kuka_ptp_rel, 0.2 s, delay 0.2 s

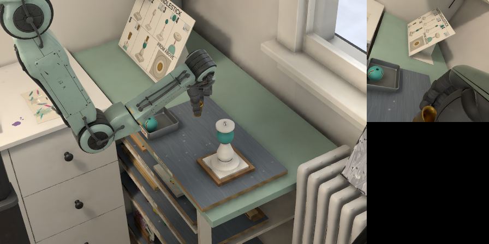R joints 4 10 105 33 -95 -55, 559 82 216, 1 0 -100, 51 86 0, 22, tips 20 34 148, 30 76 150, 8 76 150, -13 50 68. Torso joints 839. Camera -182 -1265 1356, 36 70 -62, 87 -49 -5

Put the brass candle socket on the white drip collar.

PTP_REL {A1 4.14, A2 4.99, A3 -6.61, A4 2.87, A5 -5.26, A6 -9.60}
GRIP(7.8)
